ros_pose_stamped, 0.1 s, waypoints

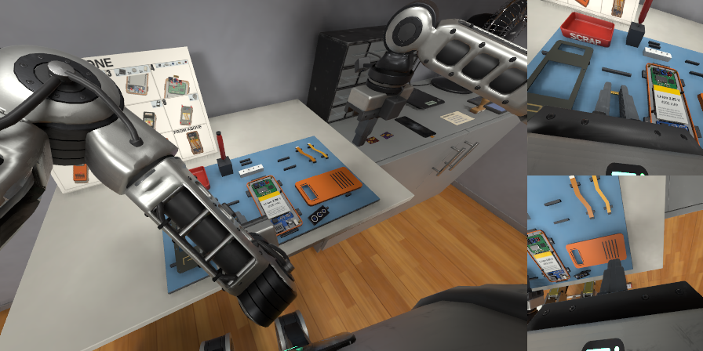R 408 -328 140, 0 0 -100, 16 -99 0, 0. L 345 -11 25, 83 13 -53, 16 -99 0, 16. Base. Head -15 47. Camera 116 -20 410, 65 -17 -74, -26 -97 0
right_pose: {position: {x: 0.4078, y: -0.3284, z: 0.1405}, orientation: {x: -0.997, y: -0.079, z: 0.001, w: 0.000}}
right_gripper: {position: 0.0000}
left_pose: {position: {x: 0.3451, y: -0.0107, z: 0.0249}, orientation: {x: -0.873, y: -0.069, z: -0.481, w: 0.038}}
left_gripper: {position: 0.0155}
base: {forward: 0.0000, left: 0.0000, turn_left: 0.000}
head: {pan: -0.260, tilt: 0.828}

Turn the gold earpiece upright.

right_pose: {position: {x: 0.4080, y: -0.3283, z: 0.1406}, orientation: {x: -0.997, y: -0.080, z: -0.002, w: -0.001}}
right_gripper: {position: 0.0002}
left_pose: {position: {x: 0.3450, y: -0.0110, z: 0.0331}, orientation: {x: -0.875, y: -0.069, z: -0.479, w: 0.039}}
left_gripper: {position: 0.0137}
base: {forward: 0.0002, left: 0.0001, turn_left: 0.000}
head: {pan: -0.262, tilt: 0.828}
